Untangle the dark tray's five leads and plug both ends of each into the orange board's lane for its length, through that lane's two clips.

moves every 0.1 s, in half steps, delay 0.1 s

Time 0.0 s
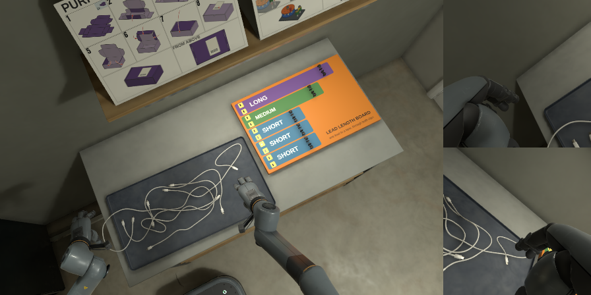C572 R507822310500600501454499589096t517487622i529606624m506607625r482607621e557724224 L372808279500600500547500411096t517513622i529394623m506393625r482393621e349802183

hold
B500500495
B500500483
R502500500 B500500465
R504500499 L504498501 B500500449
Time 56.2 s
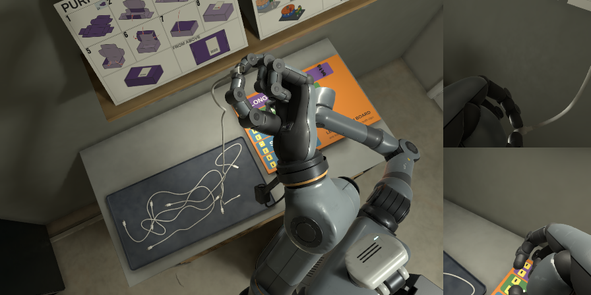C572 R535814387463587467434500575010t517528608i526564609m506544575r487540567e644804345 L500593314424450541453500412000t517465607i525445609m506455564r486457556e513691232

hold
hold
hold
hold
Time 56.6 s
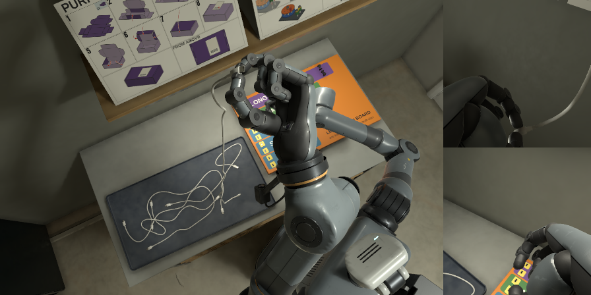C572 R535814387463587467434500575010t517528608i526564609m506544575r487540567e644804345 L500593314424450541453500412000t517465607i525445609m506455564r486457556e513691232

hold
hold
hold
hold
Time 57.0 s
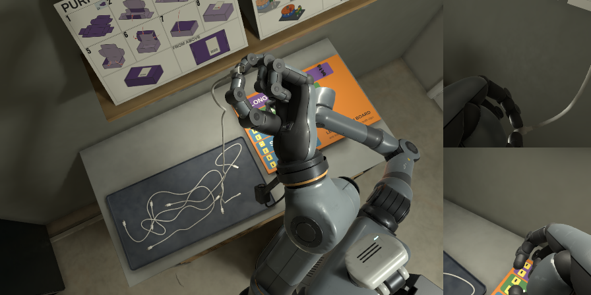C572 R535814387463587467434500575010t517528608i526564609m506544575r487540567e644804345 L500593314424450541453500412000t517465607i525445609m506455564r486457556e513691232

Rt500498500i500503500 L501522506499500496500
L501544515496500493500
Ri500502500 L499552520494500490500
L499554520495500488500e472512489
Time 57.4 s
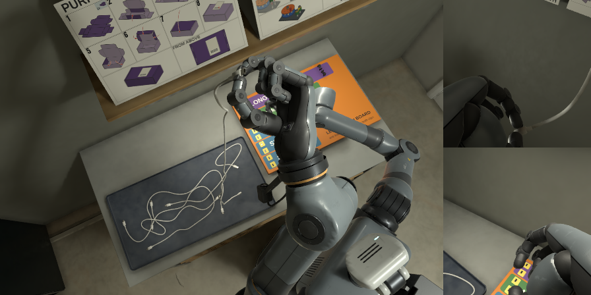C572 R535814387463587467434500575012t517526608i526566609m506544575r487540567e644804345 L501598316423453542452500412000t517465607i525445609m506455564r486457556e509693231

L503558521494500490500e474512488
L506556520494500490500
L515558522495500488500
L527562525495500488500
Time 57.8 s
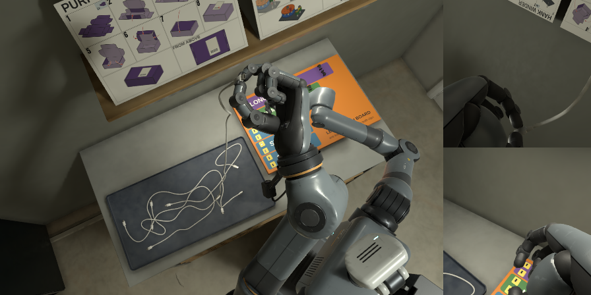C572 R534814387463587467434500575013t517526608i526567609m506544575r487540567e644804345 L501609320420459544453499412000t517465607i525445609m506455564r486457556e503696230

L536566529495500488500
L544566531495500488500
L544568533492500490500
L541568534492500490500
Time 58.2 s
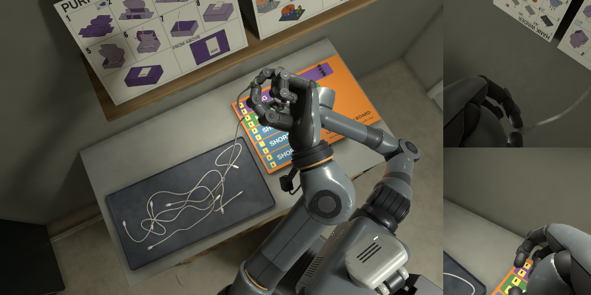C572 R534814387463587467434500575013t517526608i526567609m506544575r487540567e644804345 L508625327416469545452500412000t517465607i525445609m506455564r486457556e501698231

L530572538495500488500e500506516
L518578543495498486500
L503586550493498488500
L491588555493498488500
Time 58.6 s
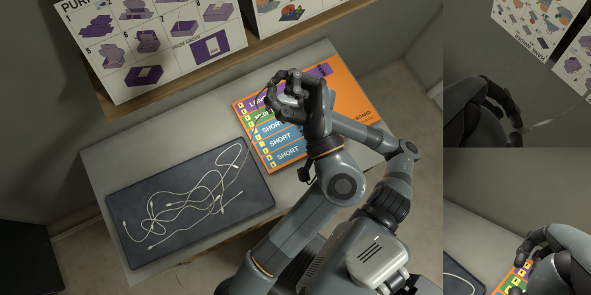C572 R535814387463587467434500575013t517526608i526567609m506544575r487540567e644804345 L515641335414479546453500412000t517465607i525445609m506455564r486457556e500700235

L479592553493496488500
L472592547493496488500
L462596532493498486500e468532507
L449600517493498486500e458536494
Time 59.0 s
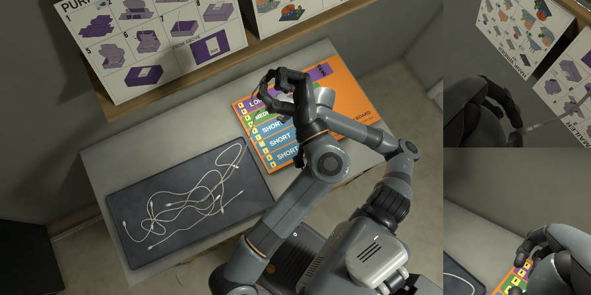C572 R535814387463587467434500575013t517526608i526567609m506544575r487540567e644804345 L511661347411489545455499411000t517465607i525445609m506455564r486457556e496706241

L435600497493496486500e449542480
L424602484493496484500e444548468
L421600477495496485500e444550460
L420598475493496486500
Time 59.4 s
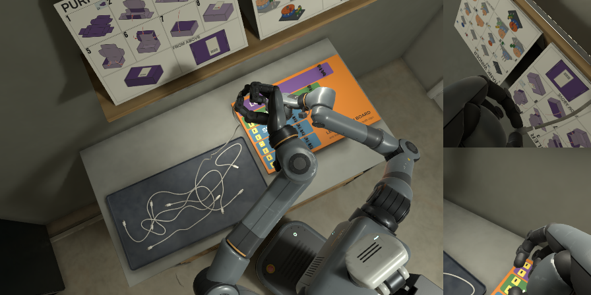C572 R535814387463587467434500575013t517526608i526567609m506544575r487540567e644804345 L500681348410499543457499410000t517465607i525445609m506455564r486457556e485715237

L423598471493496486500
L425600470493496484500
L425600468492494482500
L428600464491494479500e472544444
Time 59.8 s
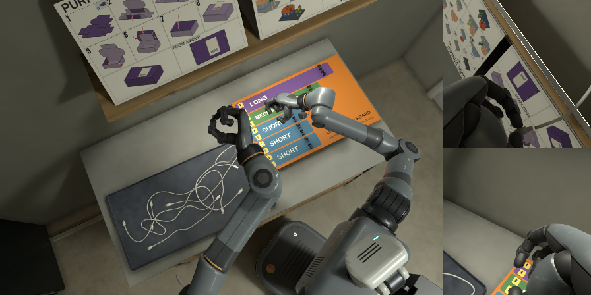C572 R535814387463587467434500575013t517526608i526567609m506544575r487540567e644804345 L481707342409513540460500409000t517465607i525445609m506455564r486457556e474728227

L431602463491494477500e478540444
L433602462491494477500e482540444
L437604464491492477500e487540452
L439606469491492475500
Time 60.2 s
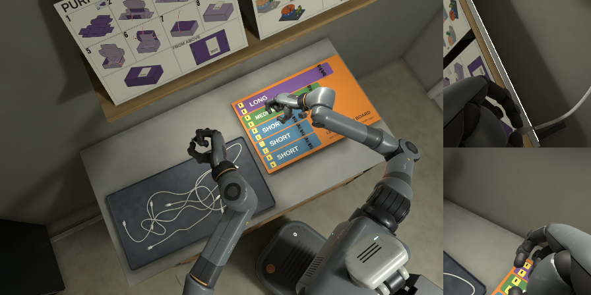C572 R534814387463587467434500575013t517526608i526567609m506544575r487540567e644804345 L467727335411528536463500407000t517465607i525445609m506455564r486457556e469737214

L449602482490492471500
L460594497492488465500
L473580510492484455500
L485566519492480447500
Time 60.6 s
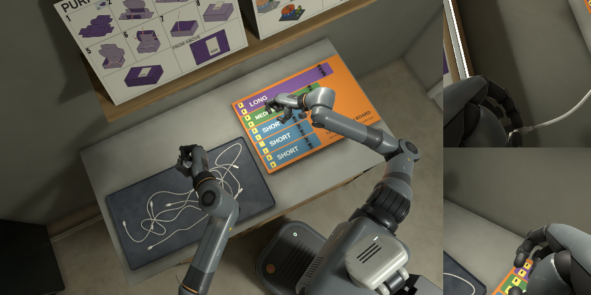C572 R534814387463587467434500575013t517526608i526567609m506544575r487540567e644804345 L454753329418551526471502404000t517465607i525445609m506455564r486457556e467746209

L492558525493476443500
L495558530495476443500
L497560532495476443500t503493498e503512548
L500560533495476443500
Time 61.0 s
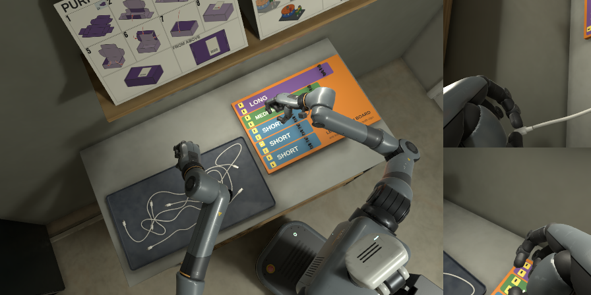C572 R535814387463587467434500575013t517526608i526567609m506544575r487540567e644804345 L452768334443582511488505401000t517465607i525445609m506455564r486457556e467749218

L506558534495478443500
L512560536495478443500
L524566537500478449500
L536570539505476452500
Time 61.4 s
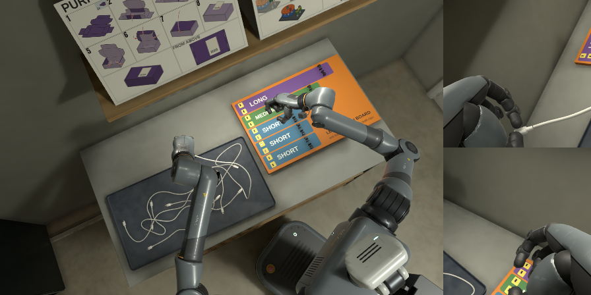C572 R535814387463587467434500575013t517526608i526567609m506544575r487540567e644804345 L455783341483599500508501400000t517465607i525445609m506455564r486457556e468754229

L547572538507476454500
L555570538508476459500
L561570537510476459500e507546512
L565568536510478459500
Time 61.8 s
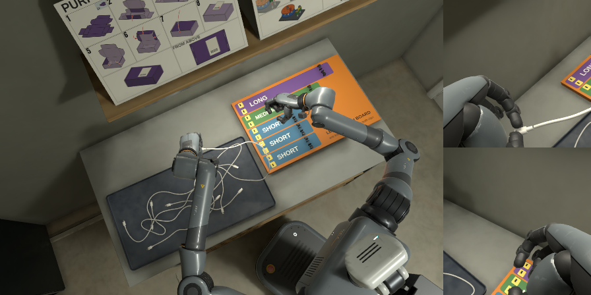C572 R534814387463587467434500575013t517526608i526567609m506544575r487540567e644804345 L466799350518598504526499403000t517465607i525445609m506455564r486457556e470764235

L568568535510478459500
R498502500 L566568534510478459500
R481512493502496509500 L565568536510478459500
R462524489503494515500 L567570537508478459500
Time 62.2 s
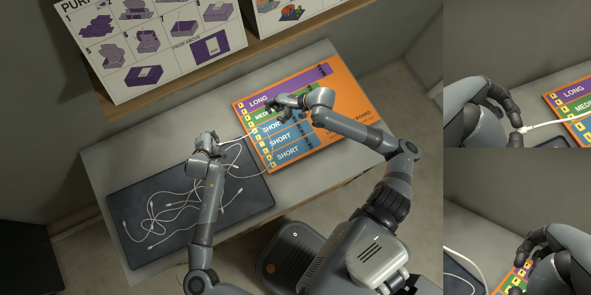C572 R534814387463587467434500575013t517526608i526567609m506544575r487540567e644804345 L482813359546588516541495409000t517465607i525445609m506455564r486457556e473776238

R444536487503494521500 L568570535508478459500
R432544484504492528500 L562566531509478463500
R430546481506492528500 L551552527507482471500
R435542480504494528500 L539538519505486479500e523534507
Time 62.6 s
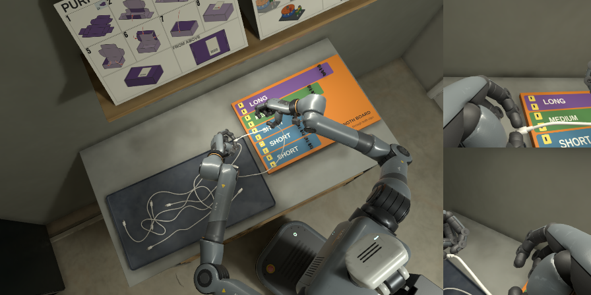C572 R523822385452581466430488571013t517526608i526567609m506544575r487540567e639811341 L497828367566569530553485416000t517465607i525445609m506455564r486457556e480790241

R448534484503494521500 L519520509503492488500
R463524489503496515500
R481512495502498509500
R494504499
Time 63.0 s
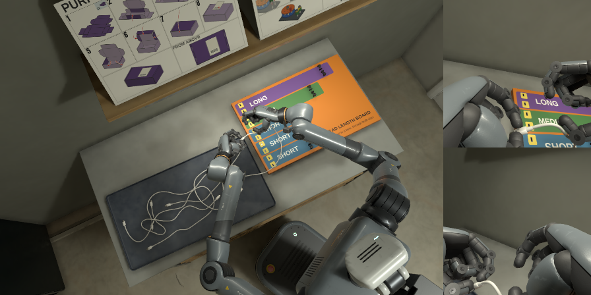C572 R511829382441573466430475567013t517526608i526567609m506544575r487540567e633818338 L502833369571561535557481420000t517465607i525445609m506455564r486457556e483795242

L502498500
hold
R499500498
R496502493505496505500t500503499i500498499m500500499r500500499
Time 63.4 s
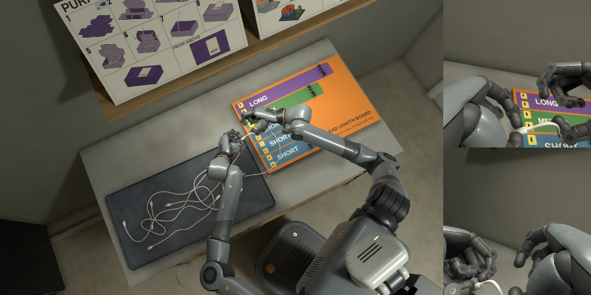C572 R510830382440573466430474567013t517526608i526567609m506544575r487540567e632818337 L502833369571561535556481420000t517465607i525445609m506455564r486457556e483795242

R491502488512490509500t500501500i500499500r500500501
R488504483520486513500t500503499i500498499r500500499
R486504480521486515500t501505499i500496499m500500497r500500497
R489502479517488514500t500500501i500500501m500500501r500500501
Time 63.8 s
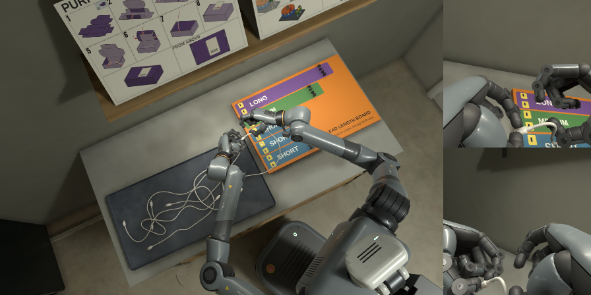C572 R508830379438572469428464559012t517527607i526566608m506544575r487540567e633818337 L502833370571561535556481420000t517465607i525445609m506455564r486457556e483795242

R491500477512492509500m500500501r500500501
R494496474t500497501
R494496472i500501500
R496498481
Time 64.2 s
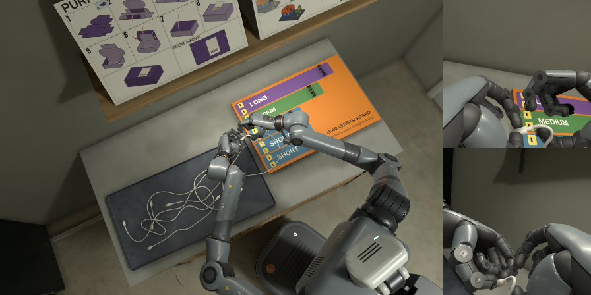C572 R506830375435570472428454551011t517527608i526565609m506544575r487540567e634819336 L502833370571561535556481420000t517465607i525445609m506455564r486457556e483795242

R499500494t501499500
hold
hold
hold
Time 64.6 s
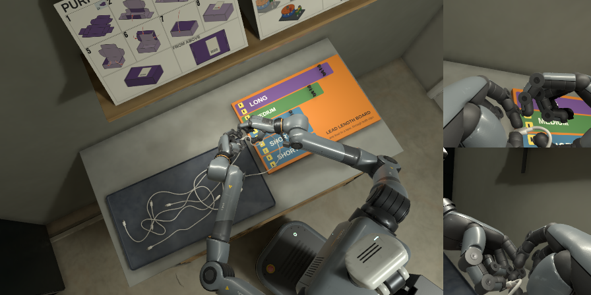C572 R505830372435570471428454551012t517526608i526566609m506544575r487540567e634819335 L502833369571561535556481419000t517465607i525445609m506455564r486457556e483795242

hold
R497504497501504502500t500505500i500496500
R493508496503506505500t501504499i500496499m500500499r500500499
R493510494503508505500t500502500i500498500m500499500r500500501
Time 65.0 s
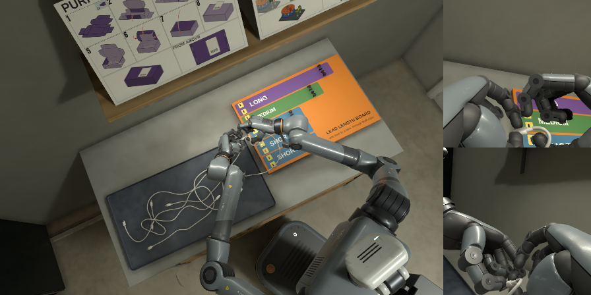C572 R505831372434570473429453552009t517528608i526564609m506544575r487540567e633820334 L502833370571561535556482419000t517465607i525445609m506455564r486457556e483795242

R495506497501508504500t500500499i500498499m500499500r500500501
Rt501506498i500493497m500500498r500500498
Rt500502500i500499500m500501500r500500499
R500502500t501504499i500496499m500500499r500500499
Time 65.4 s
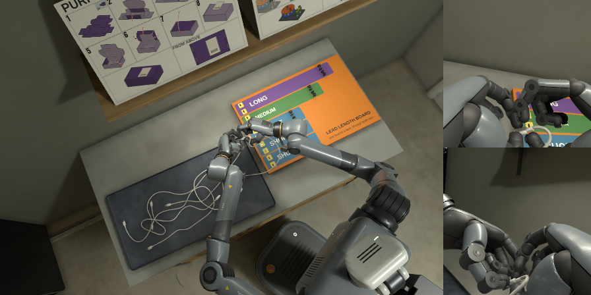C572 R504832371431568476432451554003t518532606i525559607m506544574r487540566e632823330 L502833369571561535556482420000t517465607i525445609m506455564r486457556e483795242

Rt501507498i500493498m500500497r500500497
Rt502513495i499487494
Rt502514494i499488493m500500497
Rt501512495i499491495m500500497r500500497
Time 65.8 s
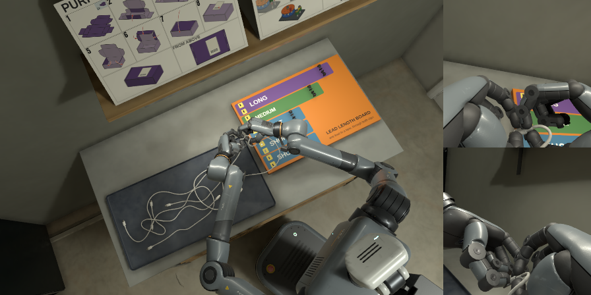C572 R504832371431568476432451554000t518536606i525554606m506544571r487540563e632823329 L502833370571561535556481420000t517465607i525445609m506455564r486457556e483795242

Rt502513494i499489494m500500497
Rt502514494i499488494m500500497r500500497
Rt502515493m500500497r500500497 Lt501493499
Ri499487492m500500497
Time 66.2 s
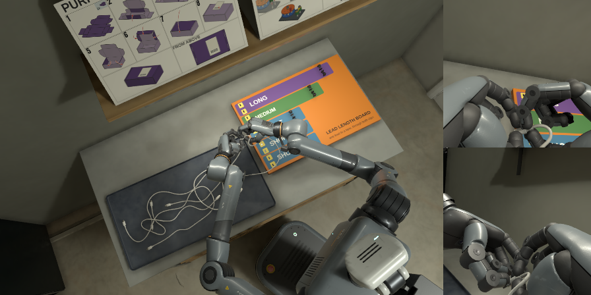C572 R504832372431568476432451554000t517536607i525553607m506544568r487540560e632823329 L502833370571561535556481420000t518465606i525445609m506455564r486457556e483795242

Rt503516492m500500497r500501498
Lt501497500i500507495
Lt501500500i500501500
Ri499486491m500501499r500501499 Lt500501500i500499500
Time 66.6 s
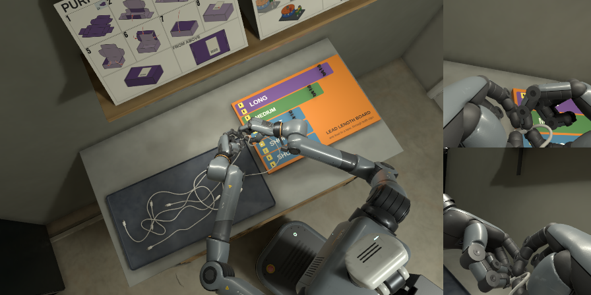C572 R504832371431568476432451554000t517536607i525553608m506544564r487541558e632823329 L502833370571561535556481420000t517464606i525445609m506455564r486457556e483795242

Lt500502500i500498500
Lt500503500i500497499
Rt504517491i499485490r500501499 Lt500504500i500497499
Lt500506500i501493499m500501504r500502504
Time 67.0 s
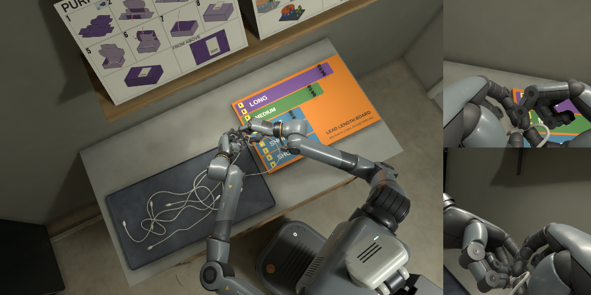C572 R504832371431568476432451554000t516537607i525553609m506545564r487542557e632823329 L502833370571561535556481420002t518467606i525441609m506455564r486457556e483795242

Lt500504501m500500506r500503506
Lm500500506r500502508
Li500499500m500500506
Lm500501505r500500505
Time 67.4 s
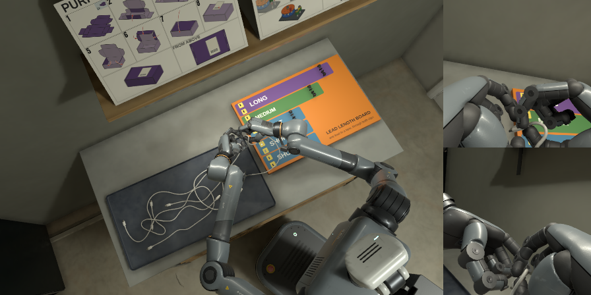C572 R504832372431568476432451554000t515539607i525554610m506545564r486543556e632823329 L502833370571561535556481420009t517471607i526435609m506455570r487460563e483795242

Ri499484488 Lm500501504
Rt504513493i499487491
hold
Ri499487491
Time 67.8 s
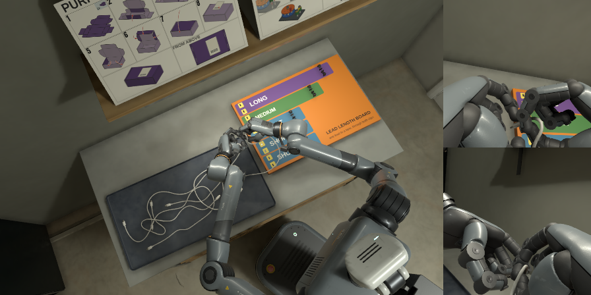C572 R504832372431568476432451554000t515544605i524548607m506545564r486543556e632823329 L502833370571561535556481420009t517471607i526435609m506457574r487460566e483795242

Rt505513494i499488491 Li500501500
hold
Ri499488491 Li500502500
Rt506513494
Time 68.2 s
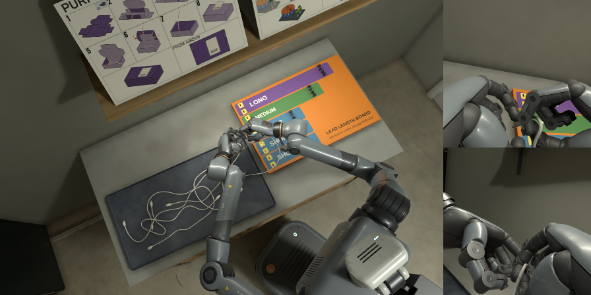C572 R504832371431568476432451554000t514545605i524547607m506545564r486543556e632823329 L502833370571561535557481420009t517471607i526435609m506457574r487460566e483795242

R503500503502500500500i499487490 L497496497
R519504517502498499500 L480482489
R524506537506494493500t506510495i499489492 L461468483i500502500
R510500560517484481500t506507497i500493495 L446462483i500500501
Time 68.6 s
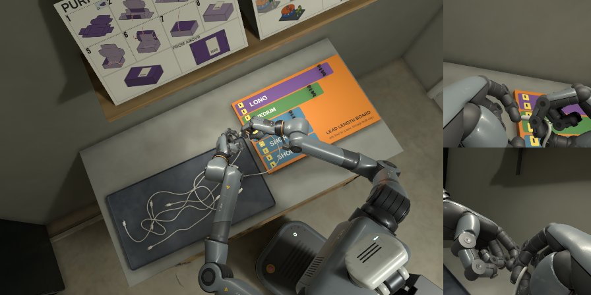C572 R506833374432570477431451553000t513548604i524544606m506545564r486543556e634822331 L499830368571561535556481420008t517471607i525437609m506457574r487460566e482794241

R492492578526474469500e471422606 L434460491500502502500i500499500
R482488594532468462500t506508496i500492493e441420603 L416458499500504502500
R478486600534466459500t506510495i499490492 L405456502497504503500
R478482600534468459500t506512494i499489491 L403454502497504503500
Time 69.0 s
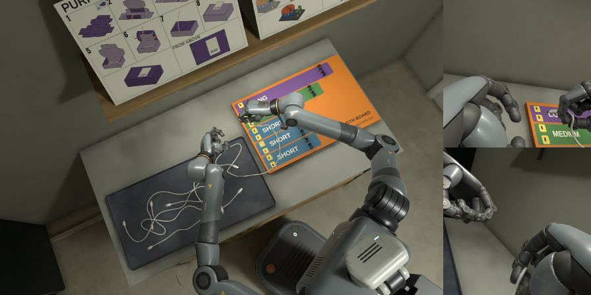C572 R506831392455587481412461528000t513548605i524544606m506545564r486543556e629807350 L483821366570562534555482419008t518471607i526436609m506457574r487460566e478788239

R479482598534468461500t507512493i499489490 L414456500499504504500
R480484594534468463500 L432466500499502504500
R481486588533470465500i499490492 L454476502
R484488568525478471500i499491493 L477488501
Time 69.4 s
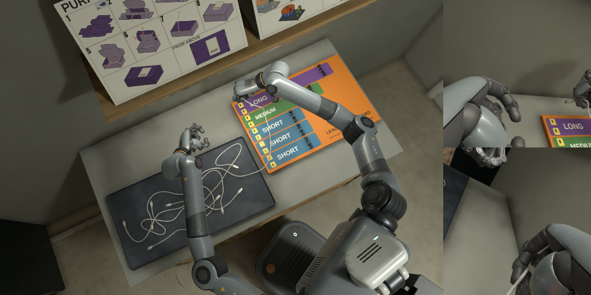C572 R502829414485599496401485498000t514550604i524542604m506545564r486543556e606792363 L466813367570564532554482418008t518471607i526436609m506457574r487460566e478780246

R489490547517486481500
R497494522511492490500
hold
R502500500
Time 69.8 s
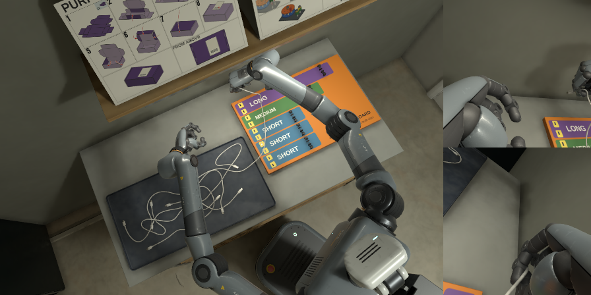C572 R501827422498600506401499487000t514550604i524542605m506545564r486543556e589783365 L464812367570564532554482418008t518471607i526436609m506457574r487460566e478779247

hold
hold
hold
hold
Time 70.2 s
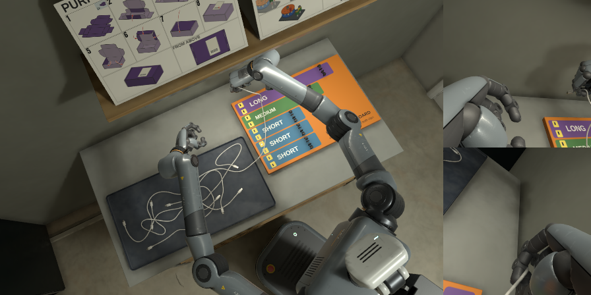C572 R501827423498600506401498487000t514550604i524542605m506545564r486543556e589783365 L464812367569564532554482418008t518471607i526436609m506457574r487460566e478779247

hold
R500508500e502508500 L500506500e500502502
R500520500e502522500 L500520500e500516502
R500534500e502536500 L500534500e500534500
R500546500e500544500 L500546500e502544500
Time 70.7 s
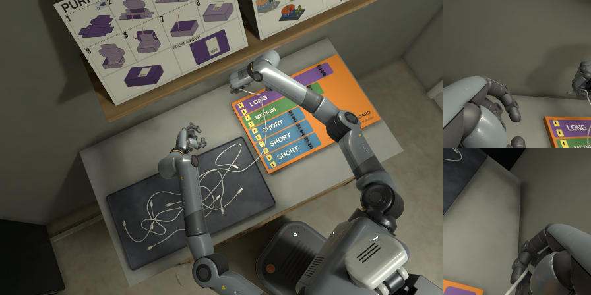C572 R501830423497600506401498487000t514550604i524542605m506545563r486543556e589785365 L464814367569565532554482418008t518471607i526436609m506457574r487460566e478780247

R500554500e499546498 L500554500e503548503
R500548500e499542498 L500548500e501544502
R500540500e500540500 L500540500e500540500
R500538500e502542500 L500538498e498540500
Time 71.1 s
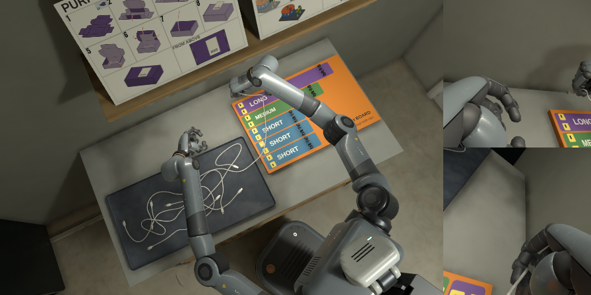C572 R501841423498600506401498487000t514550604i524542605m506545564r486543556e589795364 L464825367570564532554482418008t518471607i526436609m506457574r487460566e479790247

R500540498e502544500 L500540498e500542500
R500540498e502542500 L500540500e500540500
R500542500e500542500 L500542500e501540502
R500540500e500540500 L500540500e500540500
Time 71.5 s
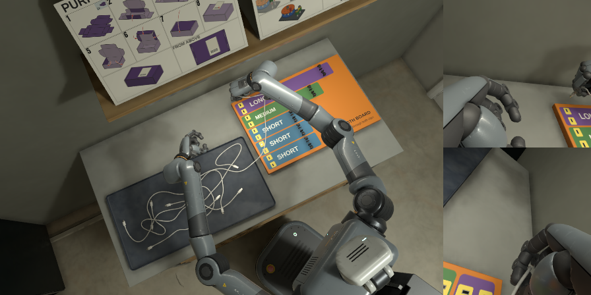C572 R501849422498600506401498487000t514550604i524542605m506545563r486543556e589804364 L464834367570564532554482418008t518471607i526436609m506457574r487460566e479799247

R500538500e500540500 L502538500e500540500
R500532500e502538500 L500532500e498538500
R500522500e501530502 L500522498e498530500
hold
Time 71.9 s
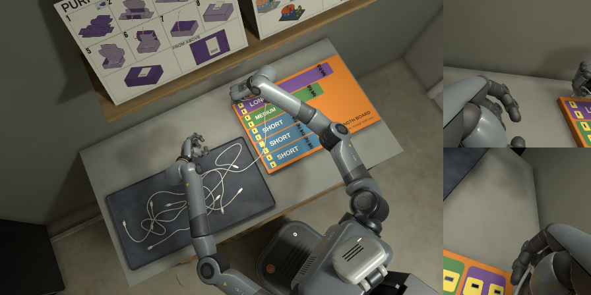C572 R501858423498600506401498487000t514550604i524542605m506545564r486543556e589813364 L464843367569565532554482418008t518471607i526436609m506457574r487460566e479808247

hold
hold
hold
hold
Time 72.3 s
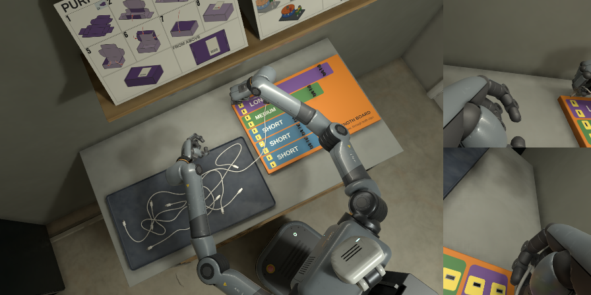C572 R501859423498600506401498487000t514550604i524542605m506545563r486543556e589814365 L464843367569565532554482418008t518471607i526436609m506457574r487460566e478810247

R500484498
R505466495 L500500500
R522466485
R539482472500498500500
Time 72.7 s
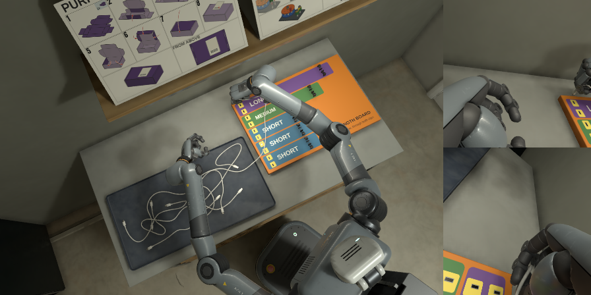C572 R501855422498600506401498487000t514550604i524542605m506545564r486543556e591813365 L464844367569564532554482418008t518471607i526436609m506457574r487460566e478810247

R551496465500496500500
R554500463500494500500
R554502461500494498500
R555502460
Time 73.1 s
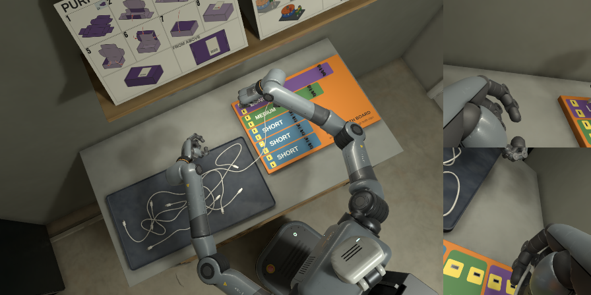C572 R511853415497600507401498484000t514550604i524542605m506545564r486543556e606816366 L464844367570564532554482418008t518471607i526436609m506457574r487460566e478810247

R553504457499496498500
R548504454498494500500
R539506448
R530510441e556492489
